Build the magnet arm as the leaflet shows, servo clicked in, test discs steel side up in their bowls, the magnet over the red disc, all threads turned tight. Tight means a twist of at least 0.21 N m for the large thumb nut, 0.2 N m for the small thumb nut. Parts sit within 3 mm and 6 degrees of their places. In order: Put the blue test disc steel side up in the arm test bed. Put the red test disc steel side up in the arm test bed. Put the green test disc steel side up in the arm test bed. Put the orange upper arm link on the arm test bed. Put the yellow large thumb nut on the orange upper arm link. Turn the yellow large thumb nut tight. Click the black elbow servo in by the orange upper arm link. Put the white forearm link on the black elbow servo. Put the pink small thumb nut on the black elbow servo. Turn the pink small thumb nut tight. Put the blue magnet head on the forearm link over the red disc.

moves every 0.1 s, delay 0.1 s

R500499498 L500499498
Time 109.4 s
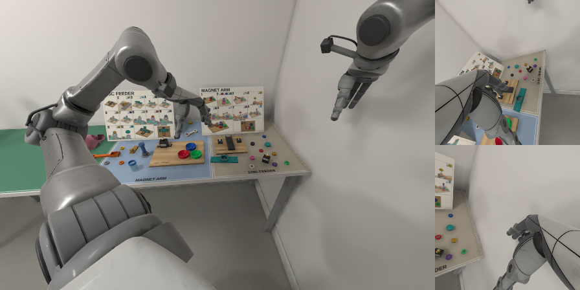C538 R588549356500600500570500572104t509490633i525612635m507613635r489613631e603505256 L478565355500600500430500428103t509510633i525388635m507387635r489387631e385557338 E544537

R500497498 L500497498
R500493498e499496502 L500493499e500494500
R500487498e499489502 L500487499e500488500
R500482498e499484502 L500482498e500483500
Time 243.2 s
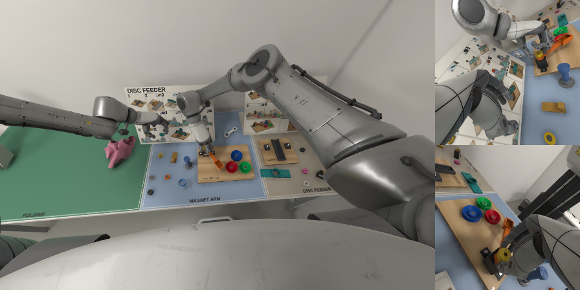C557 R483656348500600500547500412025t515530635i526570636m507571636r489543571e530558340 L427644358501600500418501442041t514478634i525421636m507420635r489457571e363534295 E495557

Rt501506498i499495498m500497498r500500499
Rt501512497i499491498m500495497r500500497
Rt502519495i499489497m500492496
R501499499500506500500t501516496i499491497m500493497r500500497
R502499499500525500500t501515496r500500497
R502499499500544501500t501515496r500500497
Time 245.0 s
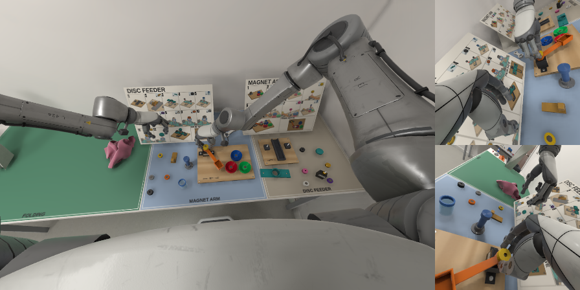C557 R482656348499600499406500534022t515530634i526568635m506568635r489546560e567543342 L427644358501600500418500442041t514478634i525421636m507420635r489457571e363534295 E495557

R501498499501554499500t502519495
R502499499501554499500t502520494i499494498
R500499499501554499500t502520494i499492497e466520501
R500499499501554499500t502519494
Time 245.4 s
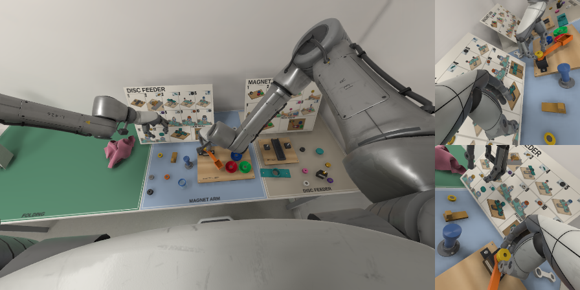C557 R483656348498600499461500592022t515530634i526568636m506568635r489546560e559548343 L427643358501600500418500442041t514478634i525421636m507420635r489457571e363534296 E495557

R500499499501553499500t502519494e464524497
R500499499501553498500t502519495i498492498
R500499499500554498500t502519495e469525494
R500499499500549499500t502519495
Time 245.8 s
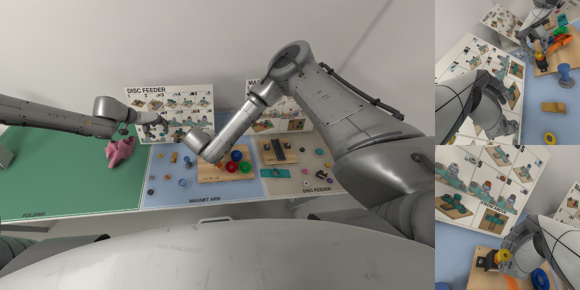C557 R483656348498600500540501592022t515530634i526568635m506568635r489546560e546559343 L427644358501600500418501442041t514478634i525421636m507420635r489457571e363534296 E495557

R500499499501529499500t502519494
Rt502519494
Rt501519494
R501499499500500500500t501518495
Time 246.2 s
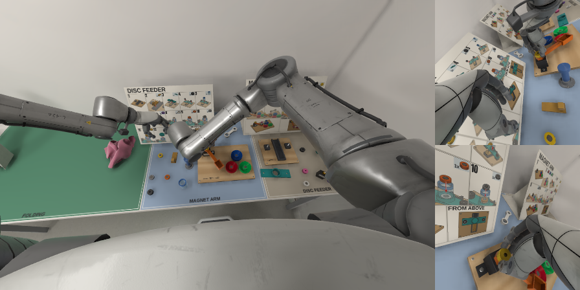C557 R483656348499600500577500564022t515530634i526568636m506569635r489546560e540565341 L427644358501600500418501442041t514478634i525421636m507420635r489457571e363534296 E495557

Rt501513497i499494498m500496499
Rt500504499i500498499m500499499 L501499499
Rt500499500i500501500m500501500
hold
Rt500499500m500501500
Ri500501500m500501500
Rt500497500i500503500m500504500
Ri500504500
Rt500498500r500499501
